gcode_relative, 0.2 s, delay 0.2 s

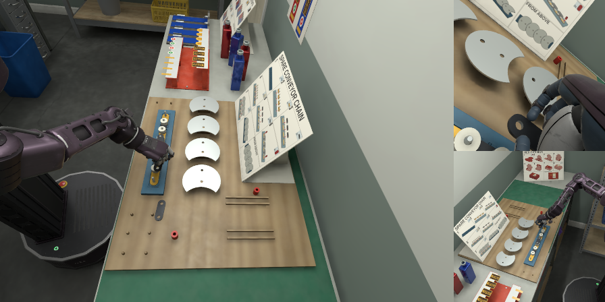R 494 -258 910, 2 4 -100, 93 -36 1, 11, tips 14 22 91, 16 54 92, 5 37 53, -8 35 48, -18 35 43. Base. Camera 500 -714 1527, 27 56 -78, 95 -31 11

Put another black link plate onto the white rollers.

G91 G1 X-1.3 Y8.1 Z-10.3 A0.4 B0.0 C0.8 S0.0
